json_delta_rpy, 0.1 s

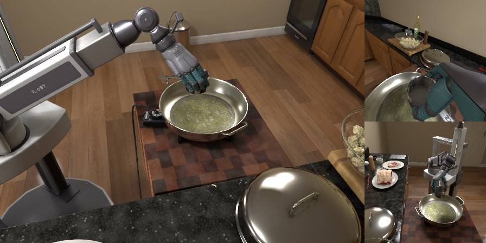R 565 413 211, 19 40 -90, 90 -43 0, 72, tips 14 2 123, 21 91 122, 4 89 123, -12 84 120, -28 84 106. Camera 918 -265 737, -37 62 -69, 86 52 0

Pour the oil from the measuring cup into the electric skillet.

{"arm": {"grip": 0.62}}
